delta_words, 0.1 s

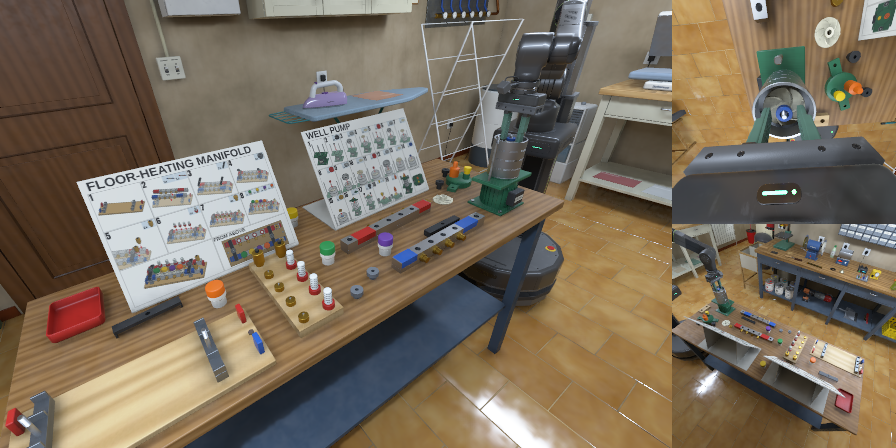R 503 294 931, 0 100 0, -57 0 82, 36. Base. Camera 1297, -2 52 85, 100 4 0

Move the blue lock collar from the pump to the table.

R right 0 close 36
